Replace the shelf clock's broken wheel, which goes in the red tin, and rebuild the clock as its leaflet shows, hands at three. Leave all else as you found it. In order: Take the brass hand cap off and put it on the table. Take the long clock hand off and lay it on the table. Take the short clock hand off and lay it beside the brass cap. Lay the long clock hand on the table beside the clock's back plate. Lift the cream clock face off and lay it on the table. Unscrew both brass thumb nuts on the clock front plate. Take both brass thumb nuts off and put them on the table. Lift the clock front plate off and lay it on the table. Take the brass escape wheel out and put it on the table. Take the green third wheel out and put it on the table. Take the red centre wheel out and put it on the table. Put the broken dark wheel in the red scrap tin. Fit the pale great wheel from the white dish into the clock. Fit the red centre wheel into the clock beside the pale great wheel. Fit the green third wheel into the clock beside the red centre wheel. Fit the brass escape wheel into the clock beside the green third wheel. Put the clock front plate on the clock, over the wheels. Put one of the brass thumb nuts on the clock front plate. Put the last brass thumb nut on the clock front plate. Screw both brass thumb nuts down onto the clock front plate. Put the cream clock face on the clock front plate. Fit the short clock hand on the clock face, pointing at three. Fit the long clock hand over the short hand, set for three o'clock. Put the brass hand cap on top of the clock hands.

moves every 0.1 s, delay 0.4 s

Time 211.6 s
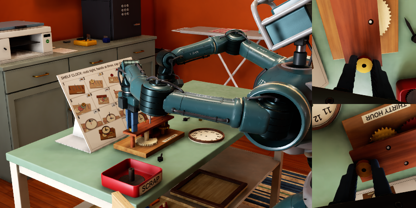C517 R510627629500600501413500450023e579561655 L479627586500600500527500404023e500578514

R502502500500553500500 L502502500500553499500
R502502500500553499500 L501502500500553500500e500500499
R502502500500549499500 L501502500500549500500
R501502501500530500500 L501502500500531499500
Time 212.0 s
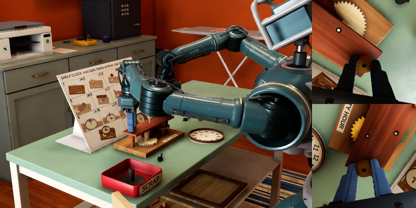C517 R510627629500600500404500526023e579557653 L479627586500600500451500413023e500578514

R501502501500511499500
hold
hold
R501502501500500500510 L501502500499500500510
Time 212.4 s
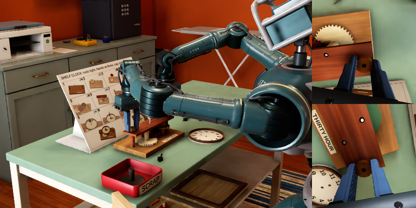C517 R510627629500600500432500574023e579554651 L479627586500600501412500453023e500579514

hold
hold
hold
R500500499500496500500 L500500500501497500500
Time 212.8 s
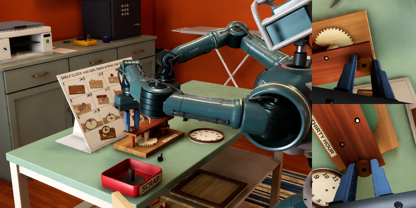C517 R510628629500600500433500574032e579554651 L479628586500600500412499453033e500579514

R500500499500478500500 L500500500501478500500
R500500500500458500500 L500500500500457500500
R500500500500449500500 L500500500500447500500e500497501
R500500500500447500500 L500500500500446500500
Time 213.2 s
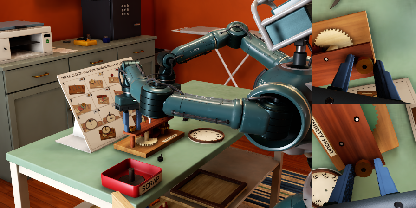C517 R510628629500600500428500570033e579555651 L479628586500600500415500448033e500579514

R500500500500447500500 L500500500500446500500
R500501500500447500500 L500500500500446500500e500498501
R500500500500447500500 L500500500500446500500
R500500499500447500500 L500500500500446500500e501495499
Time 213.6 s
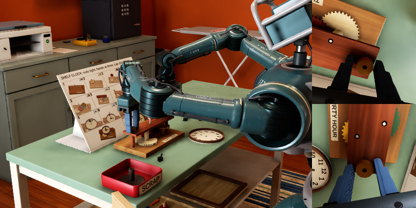C517 R510627629500600500401500510033e579558654 L479628586500600500467500406033e500578514

R500500500500448500500 L500501500500446500500
R500500500500448500500 L500499500500446500500
R500500500500447500500e500504502 L500500500500446500500
R500501500500447500500 L500500500500446500500
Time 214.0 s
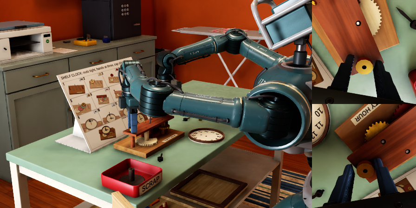C517 R510628629500600500424500435033e579562656 L479628586500600500547500412033e500577514

R500500500500447500500 L500500500500446500500e501495500
R500500500500447500500 L500500500500446500500
R500500500500447500500 L500500500500446500500
R499500500499447500500 L500500500500446500500e500498501
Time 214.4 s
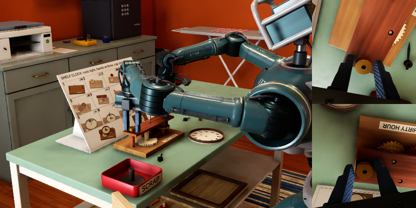C517 R510628629500600500494500400033e579565657 L479628586500600500597500475033e500577514

R500500500499447500500 L500500500500446500500
R500500500500448500500 L500500500500446500500e501495500
R500500500500448500500 L500501500500446500500
R500500499500447500500e499503500 L500500500500446500500
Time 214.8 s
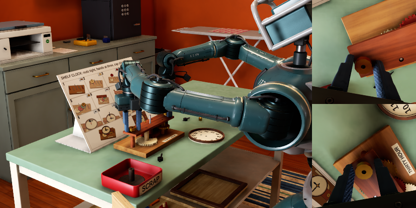C517 R510628629500600500575500434033e579568658 L479628586500600500578500562033e500575514

R500500500500447500500 L500500500500447500500
R500500500500447500500 L500499500500447500500e501495500
R500500500500447500500 L500500500500446500500
R500500500500447500500 L500500500500446501500
